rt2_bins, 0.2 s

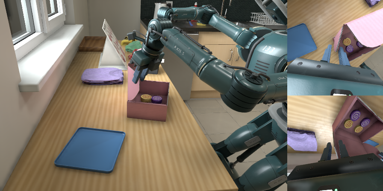R 574 -148 193, 34 25 -91, -60 80 0, 24. L 589 149 189, 32 -29 -90, -63 -77 2, 24. Base. Camera 521 907 488, 6 -90 -43, -100 -8 4

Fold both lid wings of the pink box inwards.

0 129 128 127 128 128 128 199 128 127 126 128 128 128 200 128 128 128
